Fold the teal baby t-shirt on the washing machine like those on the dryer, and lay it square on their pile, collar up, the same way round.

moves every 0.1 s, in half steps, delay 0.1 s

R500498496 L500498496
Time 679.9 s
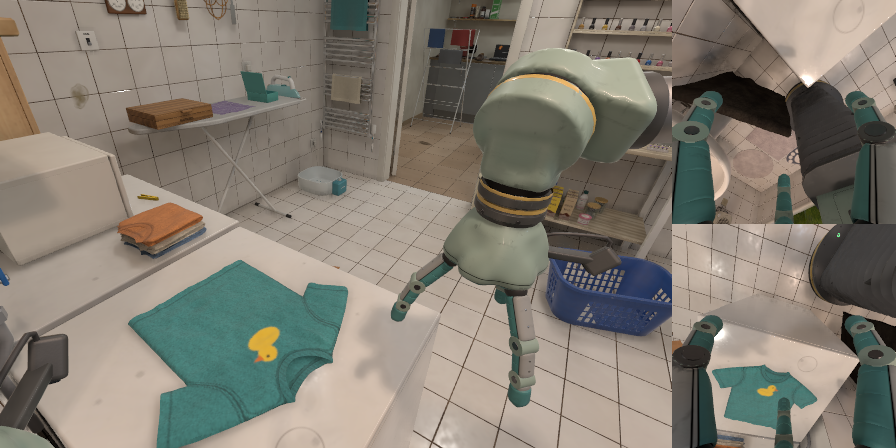C531 R542573321500600500427500432142t500418647i571541647m429541647e610511302 L466571264500600500573500568142t500582647i571459647m429459647e436527202

B500498500
B501494501
B502488503
B503481504
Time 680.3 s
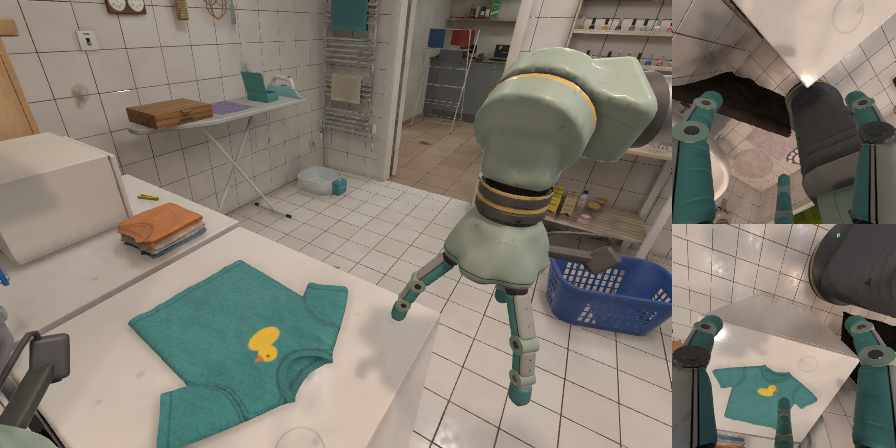C531 R543573323500600500427500432142t500418647i571541647m429541647e611511304 L467571265500600500573500568142t500582647i571459647m429459647e437527204

B504474505
B505468507
B506462508
B507457509
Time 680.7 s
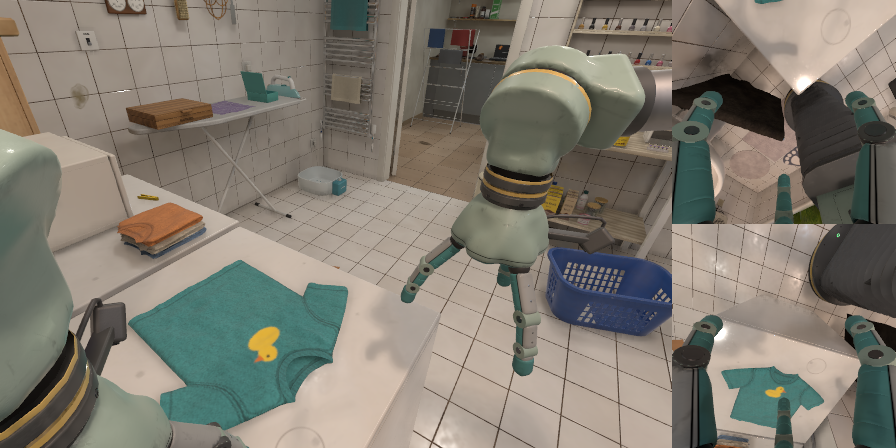C531 R550573334500600500428500430142t500418647i571541647m429541647e617511315 L474571275500600500572500570142t500582647i571459647m429459647e445527212

B508452510
B509448511
B509444512
B510440513
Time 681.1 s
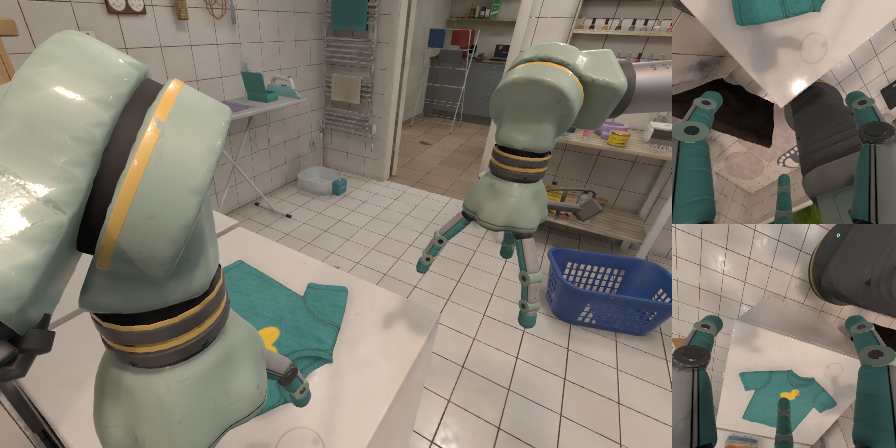C531 R559573353500600500431500428142t500418647i571541647m429541647e627511335 L486571291500600500569500572142t500582647i571459647m429459647e458527226

B510436513
B511434514
B511432514
B511431515
